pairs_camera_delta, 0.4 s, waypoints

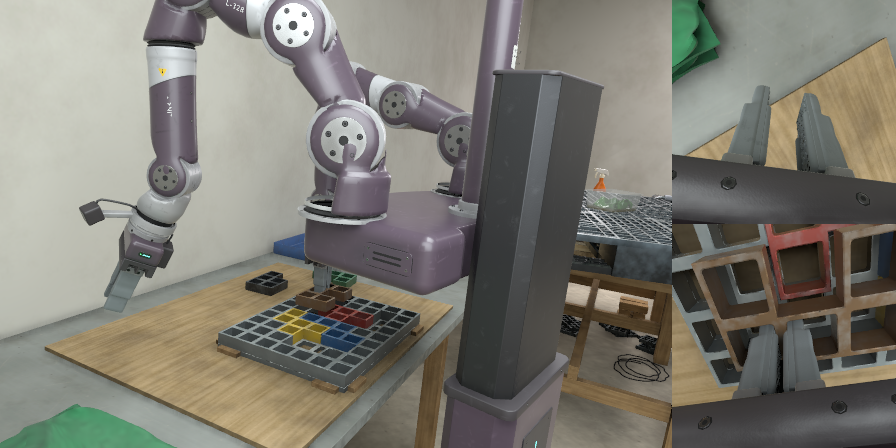R -35 162 1278, -6 98 20, -49 14 -86, 8. L -348 116 827, -49 84 22, -35 -43 83, 25. Base. Camera 496, 8 -98 -21

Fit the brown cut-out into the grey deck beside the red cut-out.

R: position x=-3 y=+7 z=+2 rotation rx=+0.6 ry=-0.1 rz=+0.7 grip=-8 | L: position x=+0 y=+0 z=+0
